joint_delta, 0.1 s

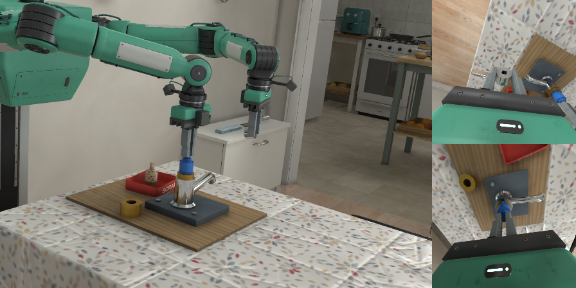R joints 102 6 -112 62 -70 78 50, 708 0 175, 0 0 -100, -4 100 0, 9. L joints 95 32 -95 67 95 -90 -129, 738 255 201, 0 0 -100, 29 -96 0, 33. Torso joints 568. Base. Camera 1608 -1142 595, -56 79 -26, 79 60 10

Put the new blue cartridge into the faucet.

R495499497500496494501491 L500499500499500499500467 B500500500
